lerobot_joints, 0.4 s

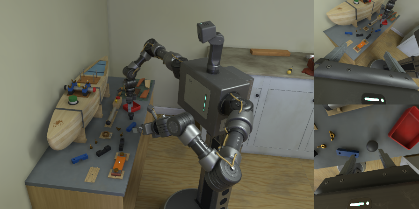R joints 68 95 -111 99 -47 -4 -56, 231 -647 115, 0 0 -100, -53 -85 0, 68. L joints 78 43 -51 122 -65 18 -95, 456 85 488, 0 -82 -57, -100 1 -3, 110. Torso joints 805. Base. Camera 938 1053 1273, -41 -75 -52, -89 46 4
{"right_j1.pos": 67.7, "right_j2.pos": 95.0, "right_j3.pos": -111.2, "right_j4.pos": 99.0, "right_j5.pos": -46.8, "right_j6.pos": -4.1, "right_j7.pos": -56.3, "right_grip.pos": 62, "left_j1.pos": 77.7, "left_j2.pos": 43.5, "left_j3.pos": -51.1, "left_j4.pos": 121.6, "left_j5.pos": -64.6, "left_j6.pos": 18.1, "left_j7.pos": -95.1, "left_grip.pos": 100, "t1.pos": 805.1, "forward.pos": 0.0, "left.pos": 0.0, "turn_left.pos": 0.0}

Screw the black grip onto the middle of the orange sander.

{"right_j1.pos": 64.7, "right_j2.pos": 93.9, "right_j3.pos": -113.7, "right_j4.pos": 94.3, "right_j5.pos": -41.0, "right_j6.pos": -1.5, "right_j7.pos": -64.8, "right_grip.pos": 62, "left_j1.pos": 77.7, "left_j2.pos": 43.5, "left_j3.pos": -51.1, "left_j4.pos": 121.7, "left_j5.pos": -64.6, "left_j6.pos": 18.0, "left_j7.pos": -95.0, "left_grip.pos": 100, "t1.pos": 805.1, "forward.pos": 0.1, "left.pos": 0.0, "turn_left.pos": 0.0}
